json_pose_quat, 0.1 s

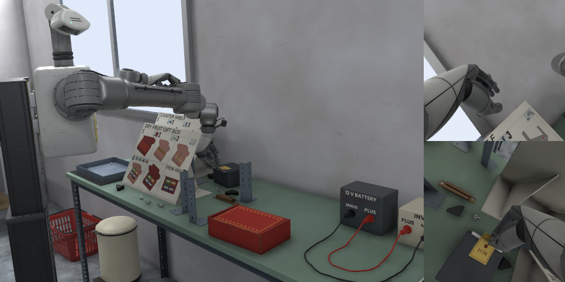R 631 192 98, 50 11 -86, -84 -19 -51, 0, tips 18 44 134, 19 56 136, 7 47 73, -11 43 65. L 538 431 393, 64 0 -77, -77 0 -64, 24, tips 15 -31 135, 25 -71 135, 7 -71 135, -11 -43 71. Base. Camera 19 -1554 613, 32 92 -22, 94 -33 -5
{"right": {"position": [0.631, 0.192, 0.098], "rotation": [0.208, -0.752, 0.603, -0.165], "gripper": 0.000, "thumb": [0.018, 0.044, 0.134], "index": [0.019, 0.056, 0.136], "middle": [0.007, 0.047, 0.073], "ring": [-0.011, 0.043, 0.065]}, "left": {"position": [0.538, 0.431, 0.393], "rotation": [0.240, -0.665, 0.665, -0.242], "gripper": 0.024, "thumb": [0.015, -0.031, 0.135], "index": [0.025, -0.071, 0.135], "middle": [0.007, -0.071, 0.135], "ring": [-0.011, -0.043, 0.071]}, "base": [0.000, 0.000, 0.000]}

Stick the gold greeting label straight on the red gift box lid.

{"right": {"position": [0.630, 0.191, 0.101], "thumb": [0.018, 0.056, 0.130], "index": [0.021, 0.042, 0.130], "middle": [0.007, 0.047, 0.070], "ring": [-0.011, 0.045, 0.062]}, "left": {"ring": [-0.011, -0.044, 0.070]}}
